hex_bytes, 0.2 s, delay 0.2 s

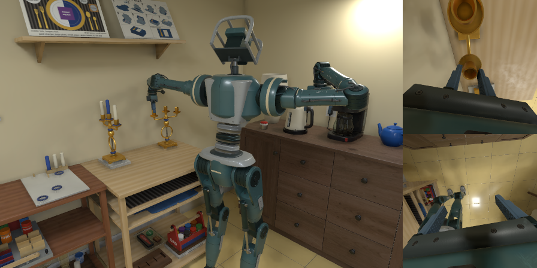R 594 287 1377, 0 100 0, 78 0 -63, 110. L -359 401 1972, 0 100 0, 35 0 -94, 35. Base. Camera 696, 0 28 96, 100 2 0

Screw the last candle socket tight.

8008008008008008000008008098037FA8032B5AE3800800800
